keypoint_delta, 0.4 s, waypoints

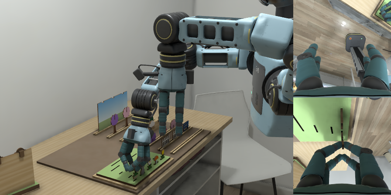R -51 600 1175, -19 93 -33, 86 -1 -52, 0, tips 19 -5 130, 19 8 130, -19 5 130, -19 -5 130. L 59 341 915, 0 100 0, 11 0 99, 112, tips 19 66 131, 19 -66 131, -19 -66 131, -19 66 131. Base. Camera 676, 0 30 95, 100 1 0

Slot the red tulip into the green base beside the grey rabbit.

R493506503509500495509499495t500523486i500464471m500466472r500534472 L500500500500500500500500500 B500500500
